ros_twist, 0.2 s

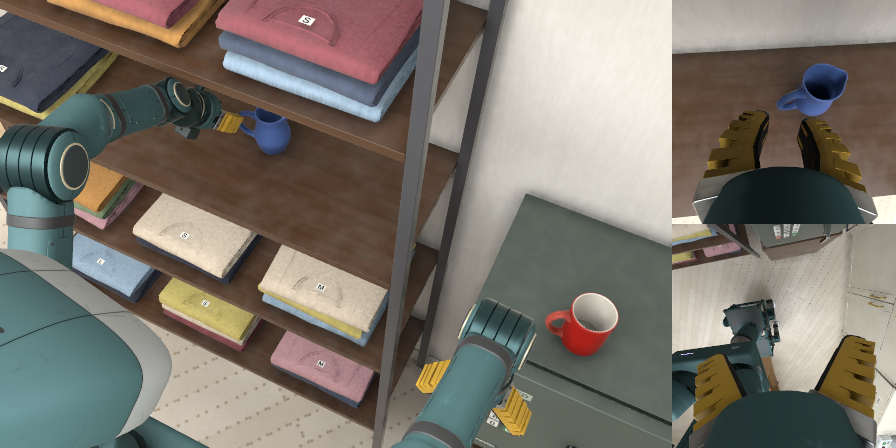R 330 -340 252, 0 0 -100, 0 -100 0, 87. L 721 306 129, 67 -7 -74, -20 -98 -9, 34. Camera -95 -355 1208, 52 26 -82, 45 -89 0

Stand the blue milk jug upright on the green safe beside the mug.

right_twist: {linear: {x: 0.000, y: 0.000, z: 0.000}, angular: {x: 0.00, y: 0.00, z: 0.00}}
right_gripper: {position: 0.087}
left_twist: {linear: {x: 0.011, y: 0.031, z: -0.003}, angular: {x: 0.02, y: -0.11, z: -0.69}}
left_gripper: {position: 0.033}
